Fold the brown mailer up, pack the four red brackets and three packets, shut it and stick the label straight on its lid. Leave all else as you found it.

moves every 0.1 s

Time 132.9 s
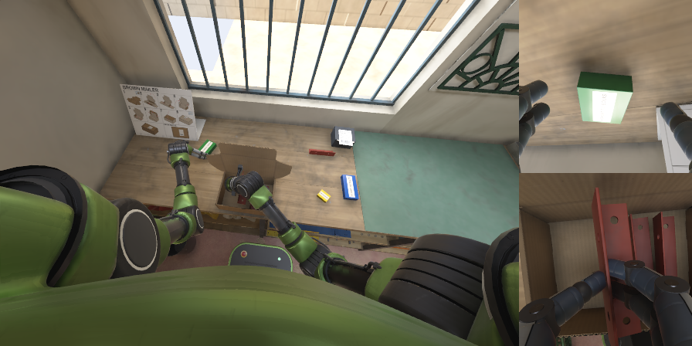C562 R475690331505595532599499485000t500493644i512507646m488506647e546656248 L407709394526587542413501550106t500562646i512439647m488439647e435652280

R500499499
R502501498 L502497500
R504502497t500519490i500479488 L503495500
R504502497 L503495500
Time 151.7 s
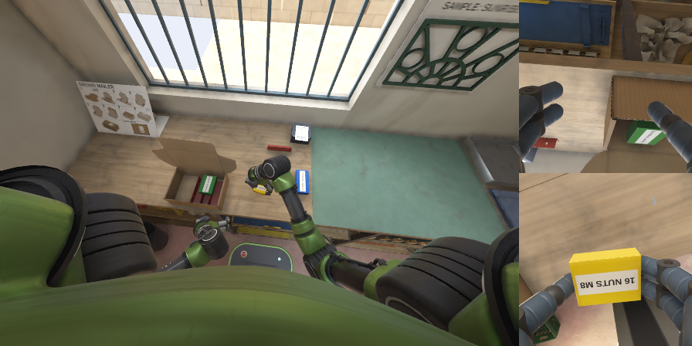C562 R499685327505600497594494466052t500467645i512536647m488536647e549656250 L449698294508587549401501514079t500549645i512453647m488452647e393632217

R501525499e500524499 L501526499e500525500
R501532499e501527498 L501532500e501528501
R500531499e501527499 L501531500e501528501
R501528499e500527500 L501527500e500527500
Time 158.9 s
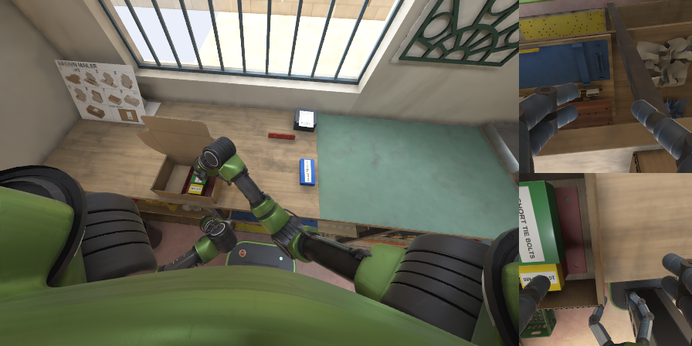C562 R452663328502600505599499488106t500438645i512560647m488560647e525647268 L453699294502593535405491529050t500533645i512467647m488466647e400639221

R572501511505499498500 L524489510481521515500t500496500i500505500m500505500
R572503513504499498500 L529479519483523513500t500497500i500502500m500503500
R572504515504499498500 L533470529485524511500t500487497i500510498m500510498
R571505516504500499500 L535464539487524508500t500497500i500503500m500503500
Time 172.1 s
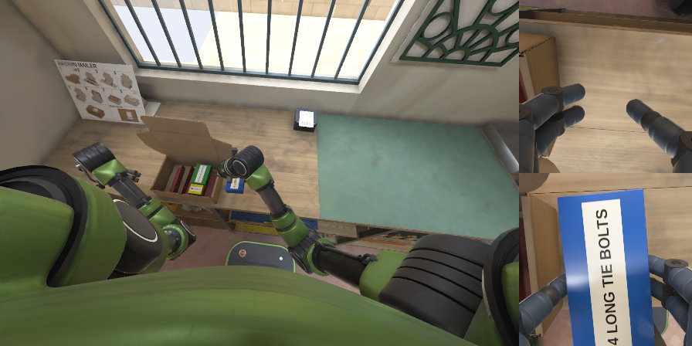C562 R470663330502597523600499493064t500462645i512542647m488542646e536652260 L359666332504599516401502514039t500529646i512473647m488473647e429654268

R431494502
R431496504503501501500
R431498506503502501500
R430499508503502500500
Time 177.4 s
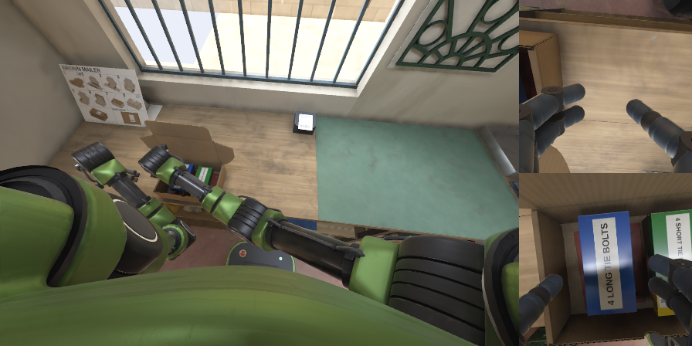C562 R405668340505595532599499485081t500451645i512548647m488548647e493622275 L360665331503599516401501514039t500529646i512473647m488473647e429652268

R501471499e499472501 L500471499e498474502
R501474499e499473501 L500473499e499474501
R501474499e499473501 L501474499e500474500
R501473498e499473501 L501473499e500474500
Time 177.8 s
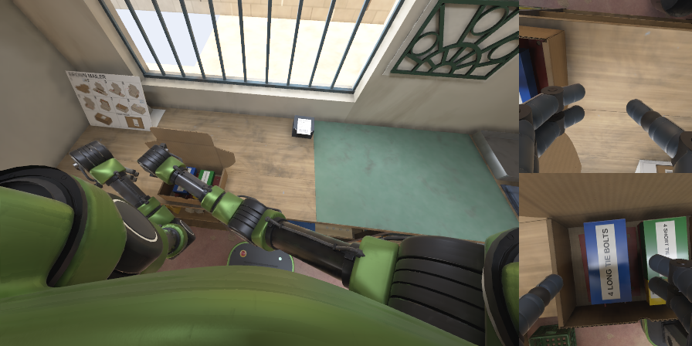C562 R405667340505595532599499485081t500451645i512548647m488548647e493622275 L359664331503599516401501514039t500529646i512473647m488473647e428652268

R501474498e499473500 L501474499e500474500
R501473498e499472501 L501473499e499474501
R501473499e499472501 L501473499e499474501
R501474499e499472501 L501473499e500474500
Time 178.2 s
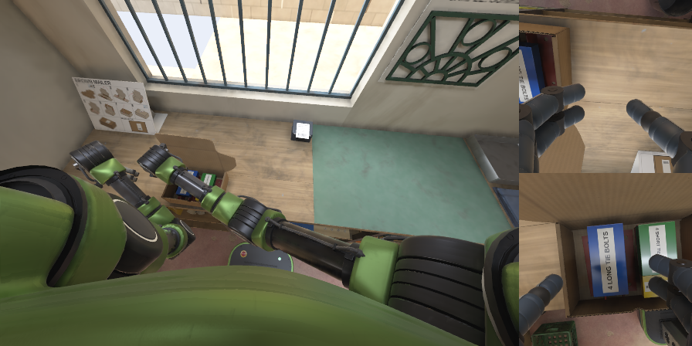C562 R405667340505595532599499485081t500451645i512548647m488548647e493622275 L359664332503599516401501514039t500529646i512473647m488473647e428652268

R501473499e499472501 L501473499e500474500
R501475499e499472501 L501475498e500474500
R502480499e499473500 L501480498e502475498
R502487499e499481500 L501487498e502483498
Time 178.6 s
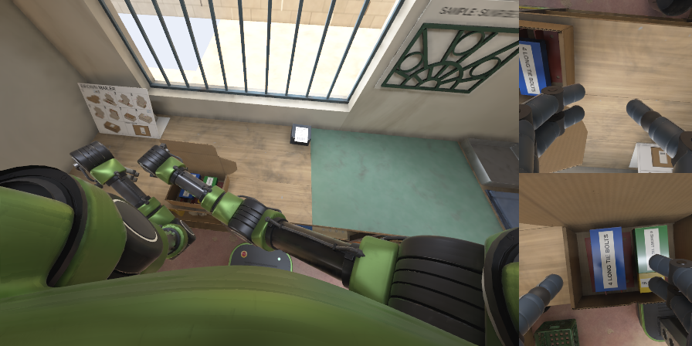C562 R405668340505595532599499485081t500451645i512548647m488548647e493623275 L359665331503599516401501514039t500529646i512473647m488473647e429654268

L501494499
R501498499
hold
hold
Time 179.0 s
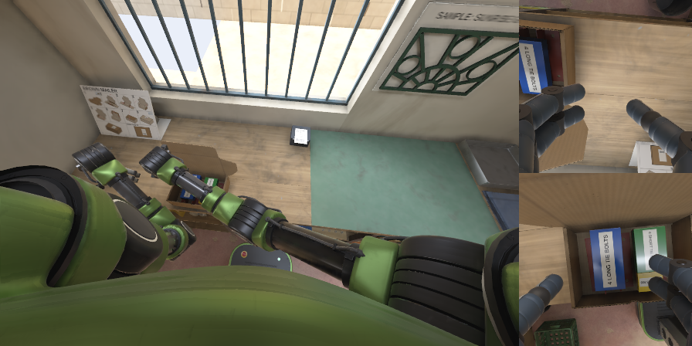C562 R405669340506595532599499485081t500451645i512548647m488548647e493623275 L359666331503599516401501513039t500529646i512473647m488473647e429654268

R501498498
R501498498
B499501500
B493506500
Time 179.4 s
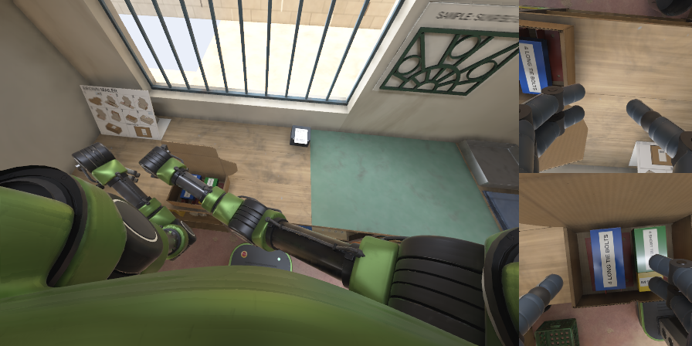C563 R405669340505595532599499485081t500451645i512548647m488548647e493623275 L359666331503599516401501514039t500529646i512473647m488473647e429654268

B482514500
B472522500
B463529500
B456534501
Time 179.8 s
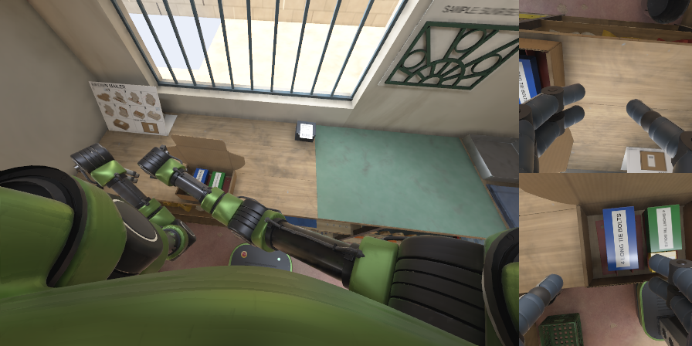C563 R404669339505595532599500485081t500451645i512548647m488548647e492623273 L358666330503599516401501514039t500529646i512473647m488473647e428654266

B452537501
B452538501
B453537500
B457533500
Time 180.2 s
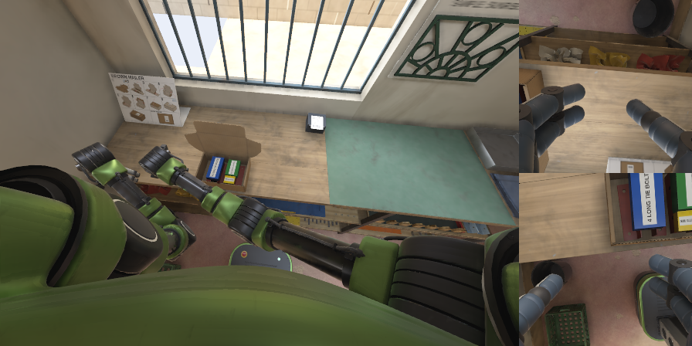C562 R405669341506595532599499485081t500451645i512548647m488548647e496623278 L360666332503599517401501513039t500529646i512473647m488473647e432654271

B464527500
B473521501
B483514501
hold
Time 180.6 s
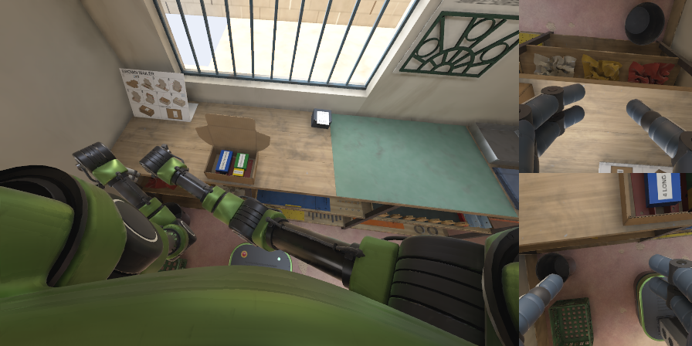C562 R406669341506594532599499485081t500451645i512548647m488548647e496624277 L360666332503599517401501514039t500529646i512473647m488473647e431654270

hold
hold
hold
hold
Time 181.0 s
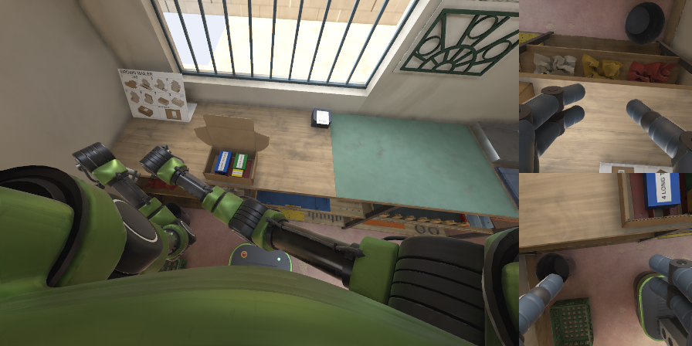C563 R405669340505595532599499485081t500451645i512548647m488548647e493623274 L359666331503599516401501514039t500529646i512473647m488473647e428654267

hold
hold
hold
hold
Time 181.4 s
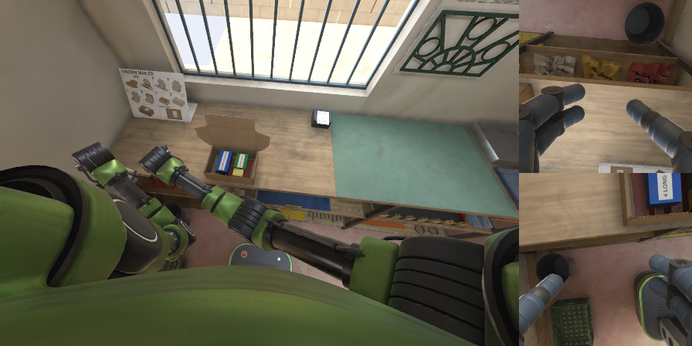C562 R405669340506595532599499485081t500451645i512548647m488548647e494623276 L360666332503599516401501513039t500529646i512473647m488473647e430654268

hold
hold
hold
R504499500t500501500i500500499 L501500500501499499500m500499500
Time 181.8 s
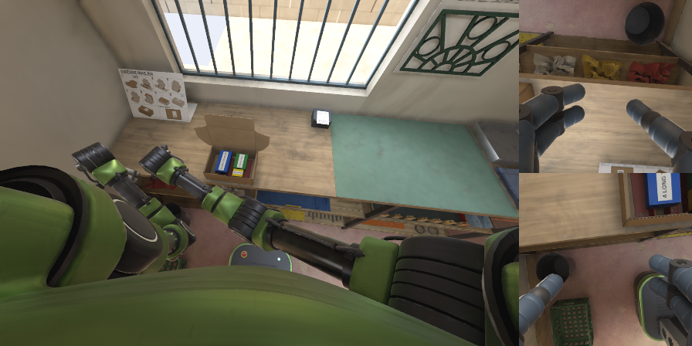C562 R405669340505595532599499485081t500451645i512548647m488548647e493623275 L359666331503599516401501513039t500529646i512473647m488473647e429654268

R523500510502496498500t500510500i500492499m500491499 L507504508502493493500t500507500i500493500m500493500
R545502522504492496500t500512500i500489500m500489500 L514509518504486486500
R562505529505489494500t500512500i500488500m500488500 L520512526506481481500
R568505530506487494500t500503500i500497500m500497500 L522513529506479479500t500502500
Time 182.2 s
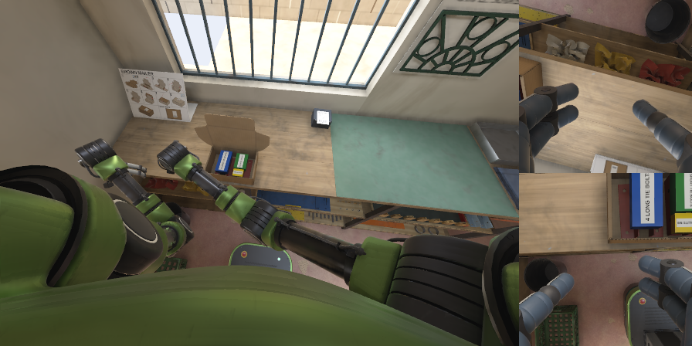C562 R419670348507593537600495494058t500462645i512537647m488538647e501630276 L364669338516596523401517498051t500535646i512467647m488467647e427653271

R570506527506487493500t500512498i500490499m500490499 L522513530506478479500
R570506525507486493500t500503500i500498500m500498500 L521513529505478479500
R570506523507487493500t500511498i500491499m500491499 L521513529505477479500
R570506523507487494500t500497501i500501500m500501500 L522513529505478478500
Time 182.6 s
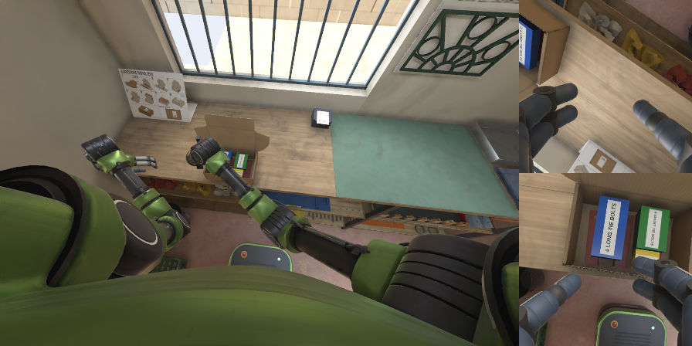C563 R443672357507589545599488510044t500470644i512531646m488532646e516639275 L372674349532588535413541475052t500535646i512466647m488466647e424651275

R571505522507487494500t500496501 L522512530505478478500
R572505522507487494500 L523511530504478479500
R572505520508487494500 L523511530503477479500
R573506520508487494500 L523511530503477479500
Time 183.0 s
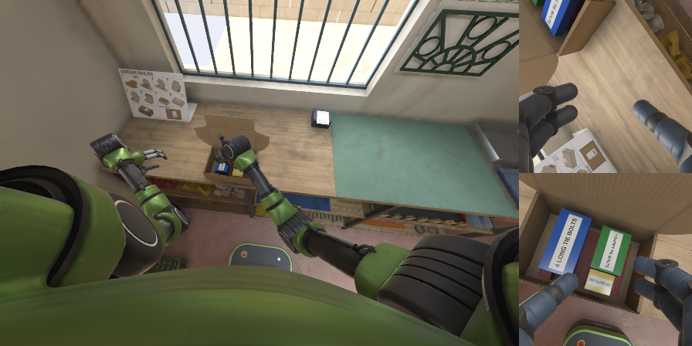C563 R467674365504584554595480524052t500465646i512534646m488534646e529646272 L379678360541577549435563456052t500535646i512466647m488466647e422650278

R572505519508486494500 L522510529503477478500
R572505519508486494500 L523509528502478478500
R572505520509486494500 L523508528501478478500
R572506521510485493500 L523507528500478479500
